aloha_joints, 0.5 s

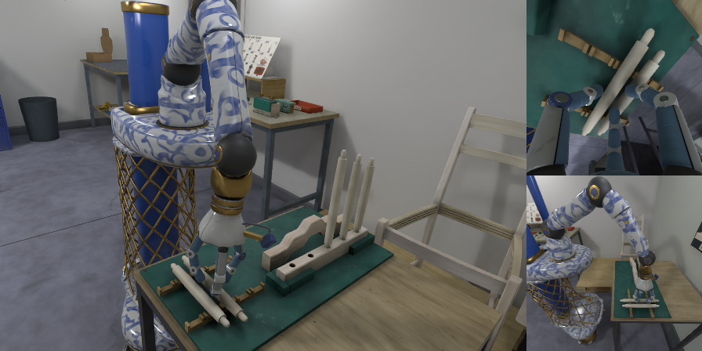R joints 16 57 -4 89 -11 31 81, 550 -210 42, 1 -17 -98, 0 -99 17, 38, tips 0 -27 147, 23 13 147, -23 14 147. Torso joints 569. Base. Camera 991 -510 493, -67 63 -39, 66 75 7
[0.277, 0.992, -0.076, 1.552, -0.190, 0.540, 1.417, 0.27, 0.000, -0.027, 0.147, 0.023, 0.013, 0.147, -0.023, 0.014, 0.147, 0.569, 0.000, 0.000, 0.000]

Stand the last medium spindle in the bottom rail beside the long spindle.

[0.279, 1.036, -0.080, 1.515, -0.188, 0.547, 1.414, 0.27, 0.000, -0.028, 0.147, 0.023, 0.013, 0.147, -0.023, 0.014, 0.147, 0.569, 0.000, 0.000, 0.000]
